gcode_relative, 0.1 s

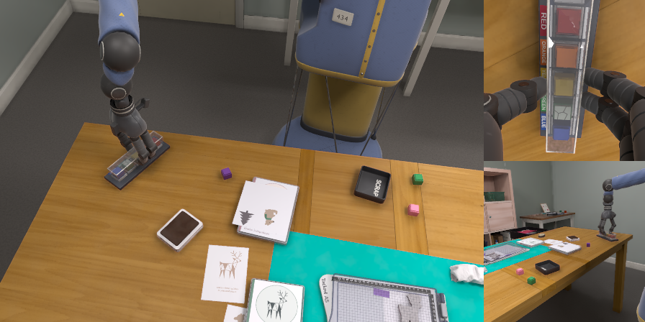R 736 -526 51, -1 0 -100, 34 94 -1, 34, tips 0 -29 176, 15 28 178, -15 28 178. Camera 1414 15 1035, -59 -19 -78, -31 95 1

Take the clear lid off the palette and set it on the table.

G91 G1 X0.2 Y0.0 Z1.7 A0.0 B0.0 C0.0 S19.5
